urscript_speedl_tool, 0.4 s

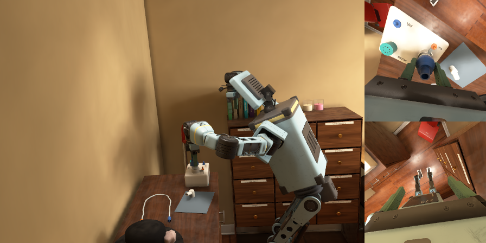R 284 516 2174, 0 100 0, 43 0 91, 110. L 0 706 1786, 0 100 0, 19 0 -98, 45. Base. Camera 837, -2 25 97, 100 10 0

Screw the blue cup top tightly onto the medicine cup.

speedl(in_tool([0.000, 0.000, 0.000, 0.00, 0.00, 0.00]), a=5) # right
rq_move(0) # right
speedl(in_tool([-0.001, 0.000, 0.000, 0.00, 0.00, -0.11]), a=5) # left
rq_move(117) # left
set_base([0.000, 0.000, 0.000])
